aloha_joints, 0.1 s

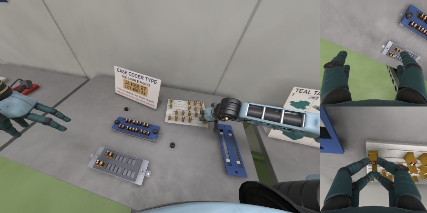R joints 94 84 -113 130 -130 63 160, 449 -333 47, 47 -11 -88, 22 98 0, 10, tips 19 -14 130, 19 12 131, -19 6 130, -19 -5 130. L joints 123 80 -102 117 -75 106 -51, 382 340 236, 0 0 -100, 0 -100 0, 112, tips 19 66 131, 19 -66 131, -19 -66 131, -19 66 131. Torso joints 703. Base. Camera 131 -13 542, 66 -11 -74, -17 -99 0
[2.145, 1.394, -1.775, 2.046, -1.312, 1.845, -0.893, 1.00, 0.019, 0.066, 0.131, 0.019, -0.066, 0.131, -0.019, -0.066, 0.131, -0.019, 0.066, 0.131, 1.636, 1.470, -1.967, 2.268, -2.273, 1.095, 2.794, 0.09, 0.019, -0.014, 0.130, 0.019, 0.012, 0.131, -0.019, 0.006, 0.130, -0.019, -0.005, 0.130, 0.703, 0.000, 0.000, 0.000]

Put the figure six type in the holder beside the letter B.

[2.145, 1.395, -1.775, 2.047, -1.312, 1.845, -0.893, 1.00, 0.019, 0.066, 0.131, 0.019, -0.066, 0.131, -0.019, -0.066, 0.131, -0.019, 0.066, 0.131, 1.660, 1.485, -1.940, 2.285, -2.231, 1.129, 2.767, 0.00, 0.019, 0.000, 0.125, 0.019, -0.010, 0.120, -0.019, -0.013, 0.119, -0.019, 0.016, 0.119, 0.703, 0.000, 0.000, 0.000]
